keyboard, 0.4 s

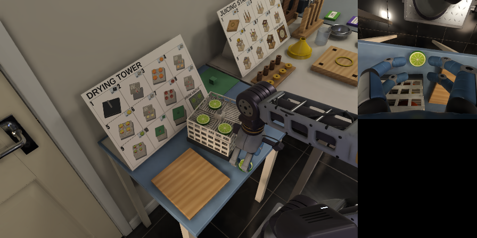R 149 694 457, 0 100 0, -58 0 -81, 39, tips 18 -28 131, 18 28 130, -18 27 130, -18 -27 131. Camera 1538, -7 73 68, 100 9 0

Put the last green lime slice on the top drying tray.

> f8
